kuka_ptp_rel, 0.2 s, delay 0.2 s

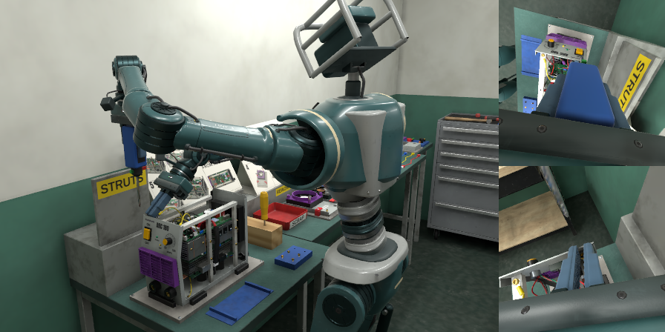R joints 77 -15 -86 59 -96 40 -11, 461 313 1055, 12 76 -64, 99 -15 0, 8. L joints 115 59 -92 88 -77 109 -57, 462 352 1236, 0 -1 -100, 100 2 0, 43. Torso joints 489. Base. Camera -421 1026 1480, 59 -77 -26, -80 -60 -2

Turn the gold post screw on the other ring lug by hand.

R: PTP_REL {A1 -1.09, A2 -1.98, A3 3.67, A4 -6.01, A5 6.42, A6 4.81, A7 -13.69}
R: GRIP(0.0)
L: PTP_REL {A1 0.02, A2 0.01, A3 0.01, A4 0.05, A5 0.01, A6 0.01, A7 0.04}
L: GRIP(32.5)
